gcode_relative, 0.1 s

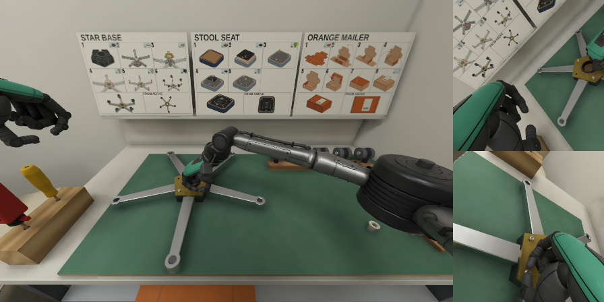R 540 93 51, -3 -6 -100, 27 96 -7, 1, tips 17 34 107, 19 55 108, 7 44 64, -10 42 58, -22 41 53. L 459 360 287, 0 0 -100, -98 20 0, 10, tips 17 -29 107, 18 -65 107, 7 -43 74, -10 -40 66, -21 -39 59. Base. Head 0 20. Camera 193 0 433, 84 0 -54, 0 -100 0

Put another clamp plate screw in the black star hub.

T1 G91 G1 X-0.4 Y0.1 Z-1.8 A0.0 B0.0 C0.0 S0.1
T2 G91 G1 X0.0 Y0.0 Z0.0 A0.0 B0.0 C0.0 S10.4
